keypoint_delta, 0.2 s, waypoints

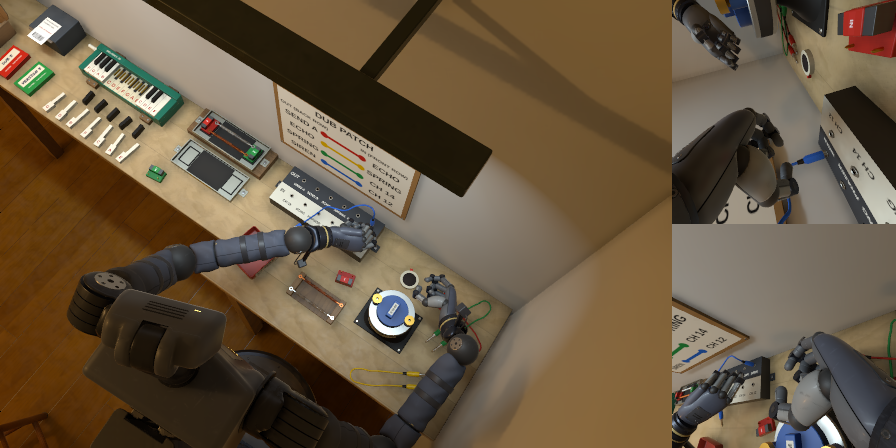R 245 1473 418, -75 33 57, 66 36 66, 13, tips 17 27 106, 17 67 107, 6 44 74, -10 40 66, -21 39 60. L 112 1538 597, 52 45 73, -82 4 56, 13, tips 17 -27 107, 17 -67 107, 6 -44 74, -10 -40 66, -21 -38 59. Base. Camera 1647, 2 93 37, 100 -2 0

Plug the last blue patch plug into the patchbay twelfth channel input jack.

R479493511496497497502500503t500500500i500500500m500500500r500500500l500500500 L475474476503499498496499503t500500500i500500500m500500500r500500500l501500499 B500500500
